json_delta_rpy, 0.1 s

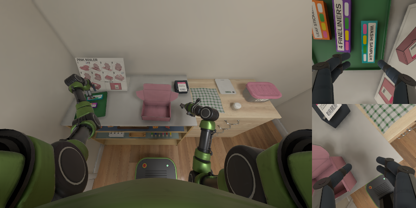R 486 -230 985, 41 -2 -91, -53 -82 -22, 57, tips 0 -37 145, 12 37 146, -12 37 147. L 672 548 950, 1 0 -100, 100 7 1, 64, tips 0 41 146, 12 -40 146, -12 -40 147. Base. Head 0 57. Camera 104 1 1670, 54 0 -84, 0 -100 0

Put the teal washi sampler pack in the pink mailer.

{"right": {"position": {"x": 0.1, "y": 0.4, "z": 0.0}, "grip": 0.46}, "left": {"position": {"x": 0.9, "y": 2.4, "z": -0.3}, "rotation": {"roll": 0.0, "pitch": 0.2, "yaw": 0.3}}}
